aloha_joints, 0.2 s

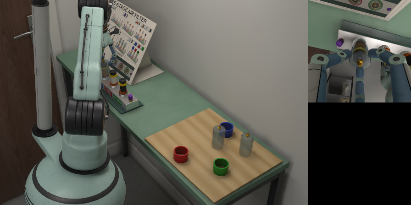R joints -58 38 81 -7 58 167, 299 490 975, -1 -1 -100, -26 -96 1, 40, tips 0 -28 146, 25 14 147, -24 14 147. Torso joints 283. Base. Camera -465 -1045 1991, 45 67 -59, 83 -56 -1
[-1.010, 0.663, 1.410, -0.128, 1.015, 2.912, 0.28, 0.000, -0.028, 0.146, 0.025, 0.014, 0.147, -0.024, 0.014, 0.147, 0.283, 0.000, 0.000, 0.000]

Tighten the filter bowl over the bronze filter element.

[-1.010, 0.662, 1.409, -0.127, 1.017, 2.908, 0.18, 0.000, -0.025, 0.146, 0.021, 0.012, 0.146, -0.020, 0.012, 0.146, 0.283, 0.000, 0.000, 0.000]
